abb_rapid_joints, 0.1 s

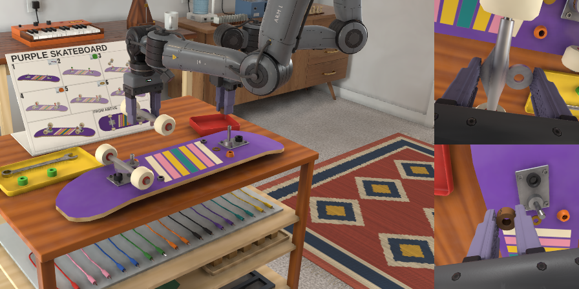R joints -13 7 -31 109 -10 -94 -19, 290 -69 878, 0 1 -100, -87 50 0, 24. L joints 6 -3 -11 90 -18 -96 -1, 454 129 893, 0 0 -100, 49 87 0, 64. Torso joints 663. Base. Camera -157 1337 1411, 29 -87 -40, -94 -33 4
T_ROB_R: MoveAbsJ [-13.2,6.8,-30.9,109.2,-9.7,-94.3,-18.9], vmax, fine, tool0;
T_ROB_R: g_MoveTo 23.9;
T_ROB_L: MoveAbsJ [6.1,-3.1,-10.9,89.8,-17.5,-96.5,-0.6], vmax, fine, tool0;
T_ROB_L: g_MoveTo 63.8;
Set_torso [662.6];
Set_base [0.0,0.0,0.0];

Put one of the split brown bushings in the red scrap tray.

T_ROB_R: MoveAbsJ [-12.9,4.3,-21.7,107.8,-11.1,-94.5,-25.6], vmax, fine, tool0;
T_ROB_R: g_MoveTo 0.0;
T_ROB_L: MoveAbsJ [6.1,-3.2,-10.9,89.8,-17.5,-96.6,-0.7], vmax, fine, tool0;
T_ROB_L: g_MoveTo 53.8;
Set_base [-0.1,0.0,0.0];
